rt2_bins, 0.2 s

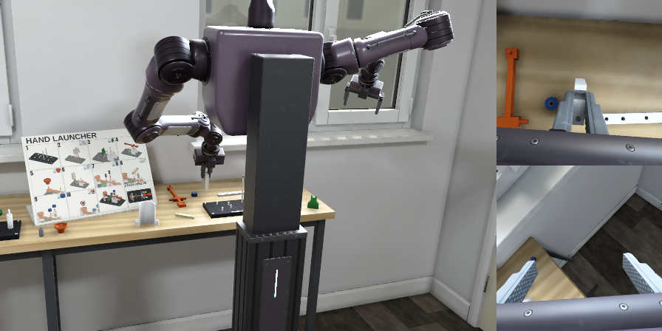R 376 -548 381, 51 -23 -83, -62 -77 -17, 110. L 558 1 84, 46 -1 -89, -2 -100 0, 13. Base. Camera -1239 487 709, 90 -33 -30, -33 -94 5

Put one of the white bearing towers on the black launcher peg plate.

0 128 128 128 128 128 128 0 114 119 160 133 139 88 255 128 128 128
